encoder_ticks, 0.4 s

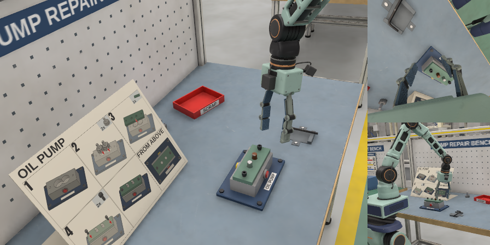R joints 20 27 -9 115 20 45 80, 416 -144 111, 0 20 -98, -84 54 11, 76. Torso joints 359. Base. Camera 194 620 702, 47 -68 -57, -86 -50 -11
2272,2354,1944,3359,2277,2565,2961,76,359,0,0,2048

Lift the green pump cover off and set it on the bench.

2102,2316,1983,3409,2137,2471,2945,76,359,0,0,2048
